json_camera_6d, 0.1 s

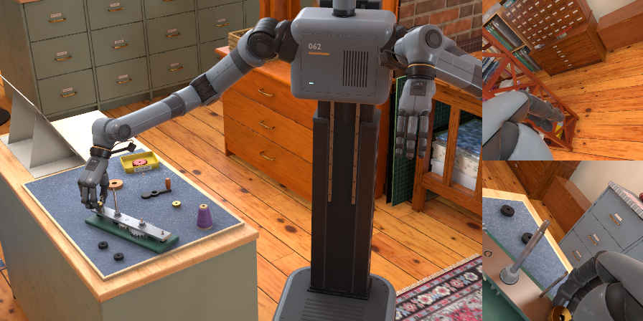R -427 127 2036, 4 89 46, -44 43 -79, 19, tips 17 30 123, 25 66 125, 6 66 124, -13 40 63. L 371 -46 1516, 4 89 45, 28 -45 85, 96, tips 17 13 122, 29 -106 123, 6 -107 125, -18 -107 121. Base. Camera 1094, -3 -89 -45
{"right": {"position": [-0.427, 0.127, 2.036], "rotation": [0.899, 0.168, -0.406, -0.437, 0.429, -0.791], "gripper": 0.019, "thumb": [0.017, 0.030, 0.123], "index": [0.025, 0.066, 0.125], "middle": [0.006, 0.066, 0.124], "ring": [-0.013, 0.040, 0.063]}, "left": {"position": [0.371, -0.046, 1.516], "rotation": [-0.959, -0.092, 0.267, 0.280, -0.445, 0.851], "gripper": 0.096, "thumb": [0.017, 0.013, 0.122], "index": [0.029, -0.106, 0.123], "middle": [0.006, -0.107, 0.125], "ring": [-0.018, -0.107, 0.121]}, "base": [0.000, 0.000, 0.000]}

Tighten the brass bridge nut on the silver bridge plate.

{"right": {"position": [-0.426, 0.127, 2.035], "rotation": [0.636, 0.333, -0.696, -0.771, 0.316, -0.554], "gripper": 0.004, "thumb": [0.018, 0.042, 0.120], "index": [0.025, 0.061, 0.124], "middle": [0.006, 0.061, 0.122], "ring": [-0.013, 0.041, 0.061]}, "left": {"position": [0.372, -0.046, 1.516], "rotation": [-0.959, -0.093, 0.267, 0.280, -0.445, 0.851], "gripper": 0.096, "thumb": [0.017, 0.013, 0.122], "index": [0.029, -0.106, 0.123], "middle": [0.006, -0.107, 0.125], "ring": [-0.018, -0.107, 0.121]}, "base": [0.000, 0.000, 0.000]}
